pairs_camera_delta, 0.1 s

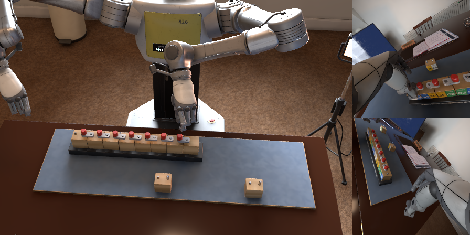R -492 -24 1309, 0 69 72, 59 59 -56, 16, tips 16 28 123, 17 74 124, 6 47 80, -11 43 71. L 13 26 1316, -2 84 54, -25 -53 81, 16, tips 16 -28 122, 18 -73 123, 7 -47 80, -11 -44 71. Base. Camera 1116, 1 -69 -72

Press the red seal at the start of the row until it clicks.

R: position x=+0 y=+0 z=+0 grip=+1 thumb thumb_x=+0 thumb_y=+0 thumb_z=+0 index index_x=+0 index_y=+0 index_z=-1 middle middle_x=+0 middle_y=+0 middle_z=+0 ring ring_x=+0 ring_y=+0 ring_z=+0 | L: position x=-1 y=-2 z=-1 rotation rx=-1.3 ry=-1.6 rz=-1.9 grip=+1 thumb thumb_x=+0 thumb_y=+0 thumb_z=+0 index index_x=+0 index_y=+0 index_z=+0 middle middle_x=+0 middle_y=+0 middle_z=+0 ring ring_x=+0 ring_y=+0 ring_z=+0 | base forward=+0 left=+0 turn_left=+0.0
